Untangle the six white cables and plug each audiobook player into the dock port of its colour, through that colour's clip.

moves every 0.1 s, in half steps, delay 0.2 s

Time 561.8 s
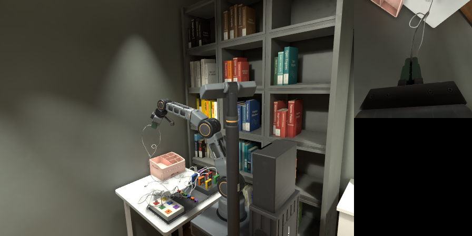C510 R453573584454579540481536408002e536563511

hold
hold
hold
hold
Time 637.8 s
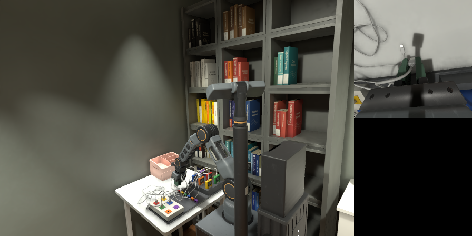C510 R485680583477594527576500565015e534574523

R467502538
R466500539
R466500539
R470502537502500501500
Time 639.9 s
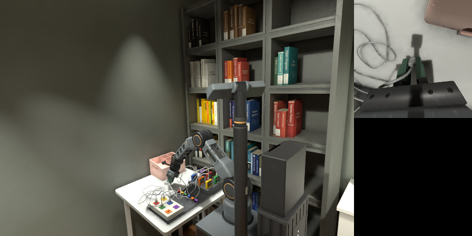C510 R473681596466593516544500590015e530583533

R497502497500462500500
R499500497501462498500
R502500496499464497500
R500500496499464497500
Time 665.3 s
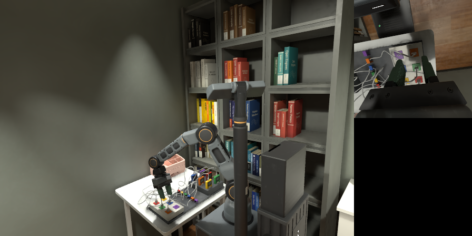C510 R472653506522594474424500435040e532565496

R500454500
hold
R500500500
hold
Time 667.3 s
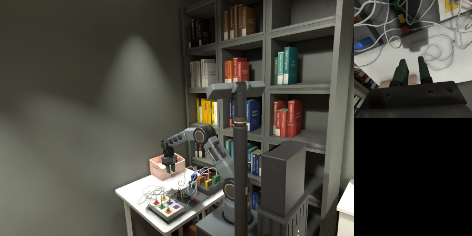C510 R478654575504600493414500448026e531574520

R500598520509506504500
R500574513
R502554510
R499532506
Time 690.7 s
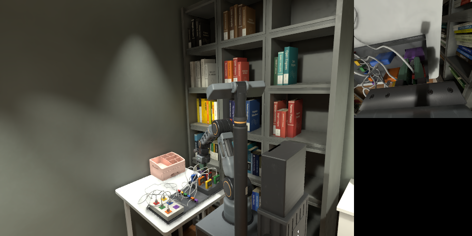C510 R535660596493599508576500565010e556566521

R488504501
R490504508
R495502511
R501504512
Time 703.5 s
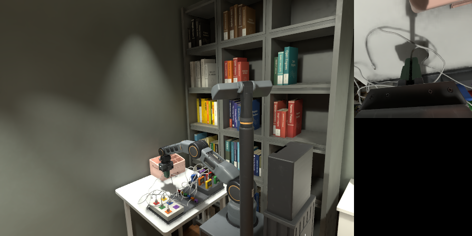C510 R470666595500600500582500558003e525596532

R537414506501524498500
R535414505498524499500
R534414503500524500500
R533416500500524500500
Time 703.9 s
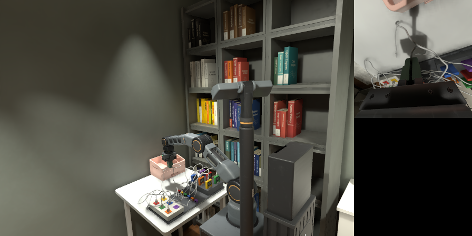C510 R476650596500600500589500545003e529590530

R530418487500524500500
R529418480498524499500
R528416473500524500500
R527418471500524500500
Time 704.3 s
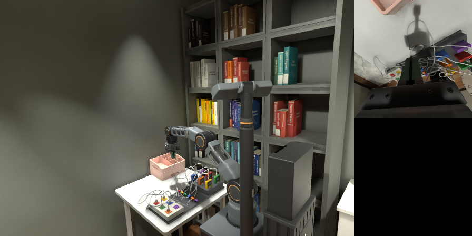C510 R483632595500600500596500529003e534583527

R526416468500520500500
R525420470498514499500
R521436474498508499500
R515456483
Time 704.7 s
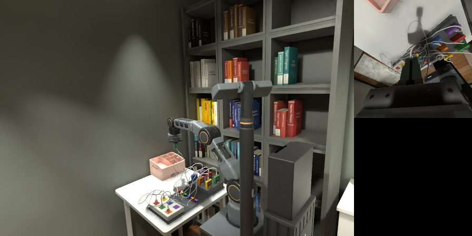C510 R489615589500600500599500513003e539576521

R506478492
R503492499
R500500500
hold
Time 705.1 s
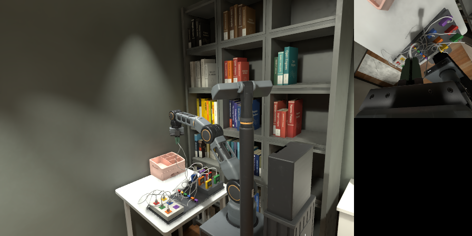C510 R492605586500600500600500509003e541573519

hold
hold
hold
hold
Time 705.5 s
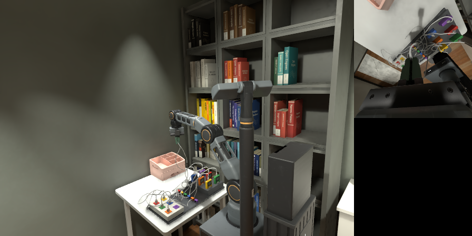C510 R492605585500600500600500509003e541573519

hold
hold
hold
hold
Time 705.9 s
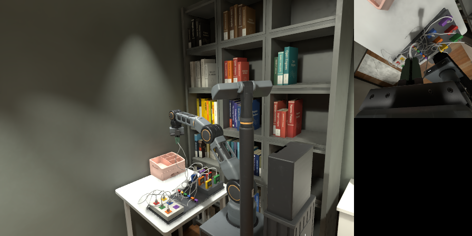C510 R492605585500600500600500509003e541573519

hold
hold
R481516518
R460534534500498500500
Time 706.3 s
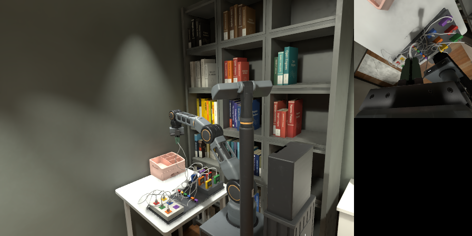C510 R492605586500600500600500509003e541573519

R449548544500492500500
R452548542502486501500
R461554532502484501500
R467564524500484500500
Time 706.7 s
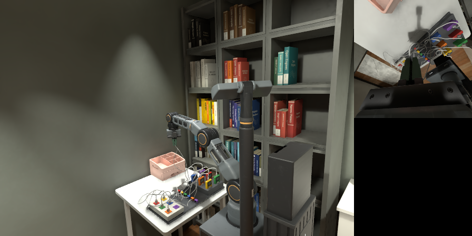C510 R485610591500600499599500512003e535581526

R474568519500484500500
R478572514500482500500
R481576513500482500500
R482576511500482500500
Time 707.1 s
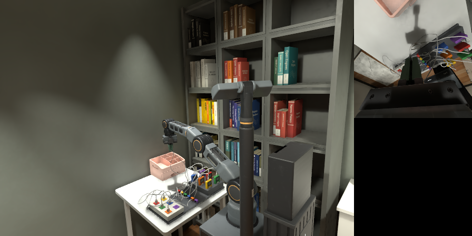C510 R478623597500600500597500523003e529591531

R487574509500484500500
R491576505500484500500
R497576501502484501500
R501578498502484501500
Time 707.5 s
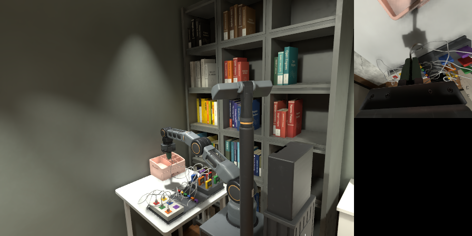C510 R474641599501600500593500537003e527595533

R501576498500486500500
R501578498500490500500
R501576498
R503570497
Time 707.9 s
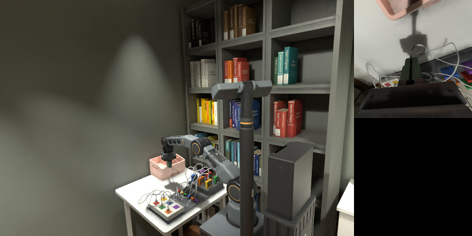C510 R474655599500600500589500546003e527596533

R503556497
R503540499
R500518500
R500506500
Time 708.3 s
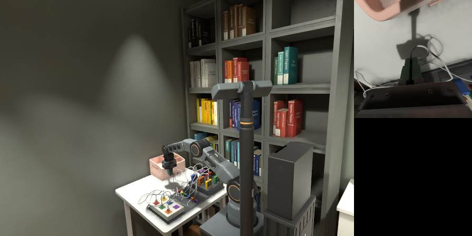C510 R475670598500600500588500547003e526598534

hold
hold
hold
hold
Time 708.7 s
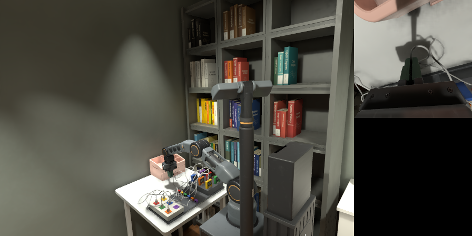C510 R475672598500600500588500547003e526599535

hold
hold
hold
hold
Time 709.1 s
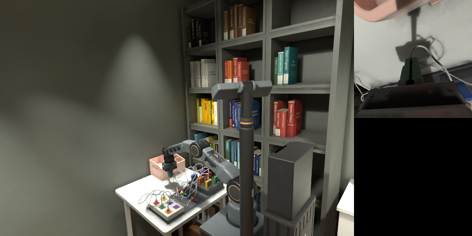C510 R475672598500600500588500547003e526599535

hold
hold
hold
R499460497505504504500
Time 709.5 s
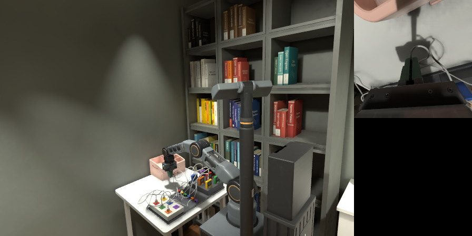C510 R475672598500600500588500547003e526599535

R495418496509508509500
R494392495512510512500
R494398495512510512500
R495396497512510512500
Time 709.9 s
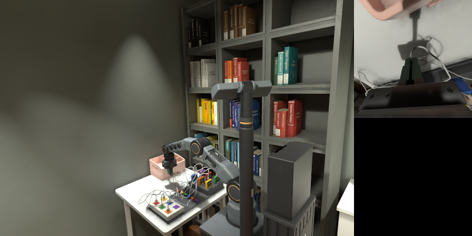C510 R474664598497600504589501545003e527594532

R495396496512512512500
R493398497512512512500
R487398499515512516500
R484396501517514521500
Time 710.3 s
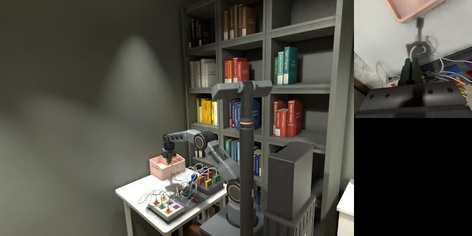C510 R473642597489599513592505538003e532583526

R481396502518516524500
R481398502520516524500
R480400504520516524500
R480404504518514524500
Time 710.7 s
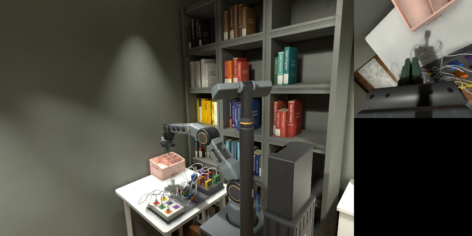C510 R470621597478594525594515529003e536576520

R480410504516510523500
R479418503514508522500
R479424503512508521500
R478426505511506518500
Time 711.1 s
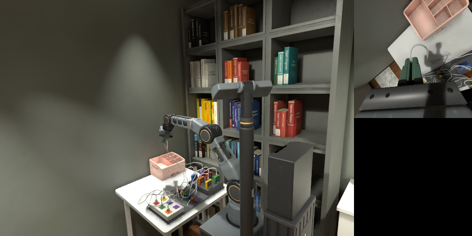C510 R466601598465585540593528523003e539572515

R480430506511506518500
R488456503508504512500
hold
R500498500
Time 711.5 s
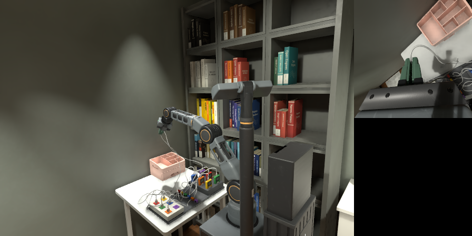C510 R462585598456576548590539521003e538571514

hold
hold
hold
hold
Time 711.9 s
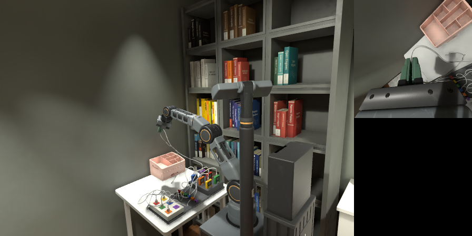C510 R461583599455574549589540521003e538571514

hold
hold
hold
hold
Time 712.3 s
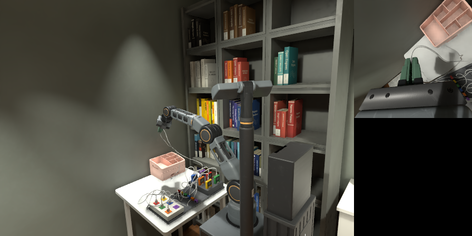C510 R461583599455574549589540521003e538571514

hold
hold
hold
hold
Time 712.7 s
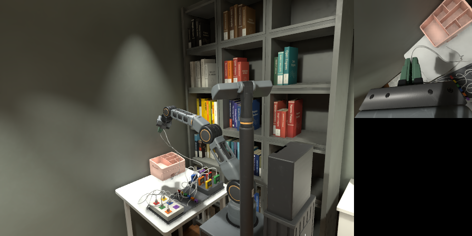C510 R461583599455574549589540521003e538571514

hold
hold
hold
R497520483494500495500
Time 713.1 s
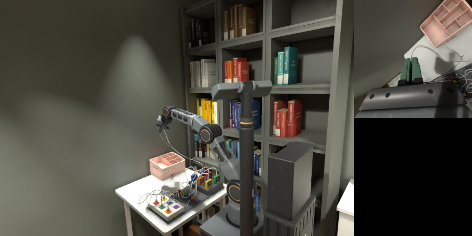C510 R461583599455574549589540521003e538571514

R494540466486500491500
R492552456483498490500
R493552459484498488500
R496554465484498488500
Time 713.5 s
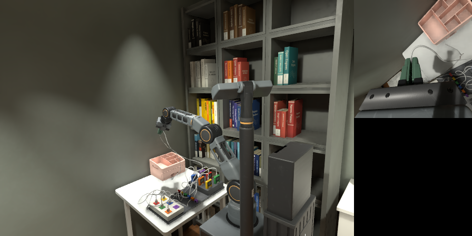C510 R461587595457578546590538519003e538571513

R502554472484500488500
R512556488484500488500
R522560504484500486500
R528562515485500484500
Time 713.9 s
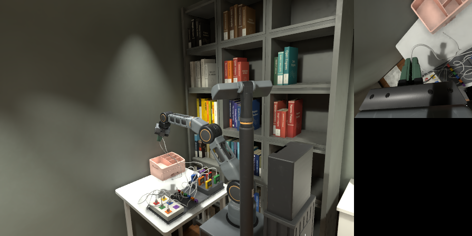C510 R460598588464586536593533516003e538570511

R533562520488500483500
R536560523488500483500
R537560526488502483500
R535560525485502484500
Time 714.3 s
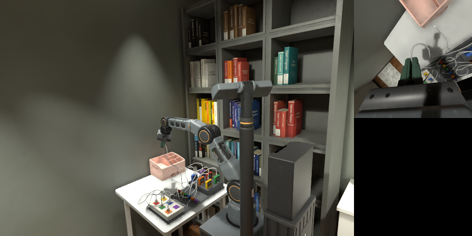C510 R465611590473592527596524513003e536573515

R535560525485502484500
R537558526484504486500
R540556527484506486500
R540554527484508488500
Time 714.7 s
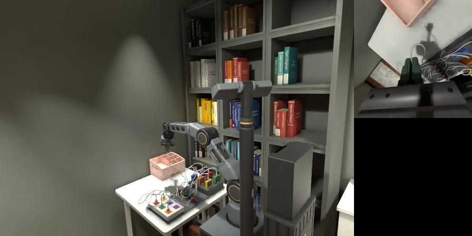C510 R473623595485597518599514510003e535578521

R540554527484508488500
R540554527484508488500
R537552526486506487500
R523534517491504491500
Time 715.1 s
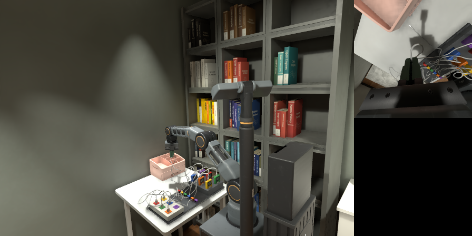C510 R481635601494600507600506504003e534585529

hold
hold
hold
hold
